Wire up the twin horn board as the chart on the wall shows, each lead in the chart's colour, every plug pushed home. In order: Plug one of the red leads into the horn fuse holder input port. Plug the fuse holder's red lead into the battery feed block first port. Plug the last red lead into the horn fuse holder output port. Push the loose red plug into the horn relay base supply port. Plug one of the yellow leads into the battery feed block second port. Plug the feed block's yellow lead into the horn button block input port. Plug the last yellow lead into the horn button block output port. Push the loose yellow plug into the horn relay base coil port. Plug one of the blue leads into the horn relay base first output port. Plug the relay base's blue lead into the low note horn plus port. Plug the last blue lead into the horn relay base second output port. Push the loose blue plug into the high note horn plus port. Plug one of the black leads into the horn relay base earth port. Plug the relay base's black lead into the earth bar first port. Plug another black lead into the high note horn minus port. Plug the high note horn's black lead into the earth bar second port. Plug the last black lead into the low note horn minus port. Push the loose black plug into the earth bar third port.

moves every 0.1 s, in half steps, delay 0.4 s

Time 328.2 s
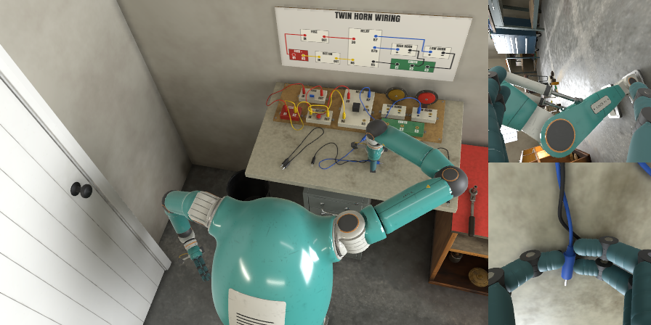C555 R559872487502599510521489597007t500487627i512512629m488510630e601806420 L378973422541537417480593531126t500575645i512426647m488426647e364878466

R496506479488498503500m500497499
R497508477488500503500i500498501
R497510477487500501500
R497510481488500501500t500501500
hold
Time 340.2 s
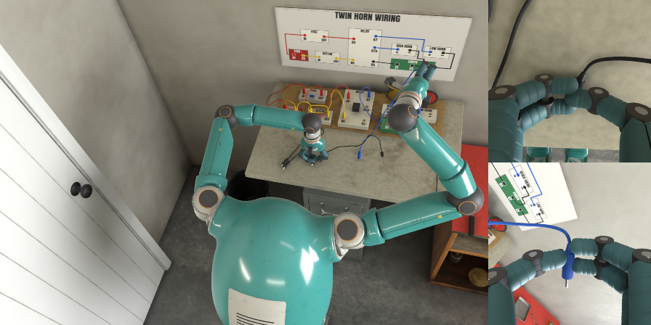C555 R585749478544525586534407509003t500488629i512508630m488509631e600788396 L505870493500600500595500470000t500504626i512500628m488500627e431806506

hold
hold
hold
hold
hold
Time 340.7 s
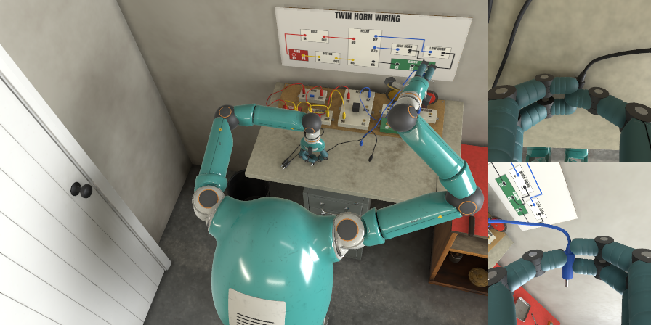C555 R585749478544525586534407509003t500488629i512508630m488509631e600788396 L505870493500600500595500470000t500504626i512500628m488500627e431806506

hold
hold
hold
hold
hold
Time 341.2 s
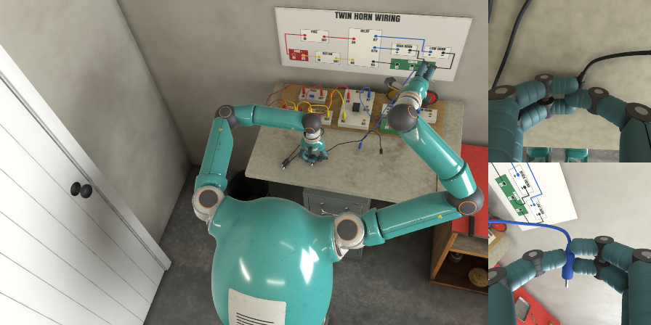C555 R585749478544525586535407509003t500488629i512508630m488509631e600788396 L505870493500600500595500470000t500504626i512500628m488500627e431806506

hold
hold
hold
hold
hold
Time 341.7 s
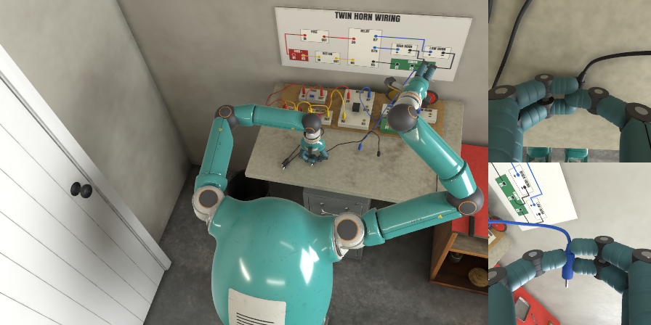C555 R585749478544525586535407509003t500488629i512508630m488509631e600788396 L505870493500600500595500470000t500504626i512500628m488500627e431806506

hold
hold
hold
hold
hold
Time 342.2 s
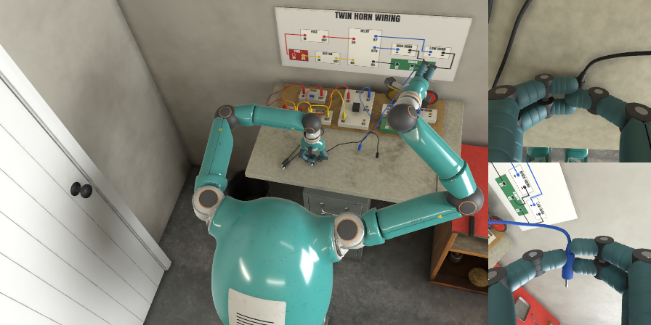C555 R585749478544525586535407509003t500488629i512508630m488509631e600788396 L505870493500600500595500470000t500504626i512500628m488500627e431806506

R504484500501498498500
R509468500503498497500
R512458497510498493500
R515452496515498487500
R519446495518498484500
